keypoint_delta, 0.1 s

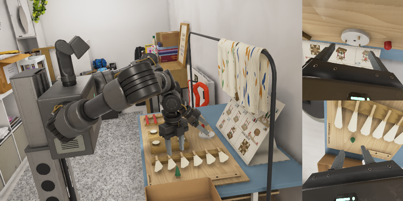R 42 526 906, 0 100 0, 85 0 53, 50. L 231 612 1251, 70 71 -12, 17 0 99, 102. Base. Camera 1407, -3 32 95, 99 11 0

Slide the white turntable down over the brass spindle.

R500500500 L500504500501501501501500501 B500500500
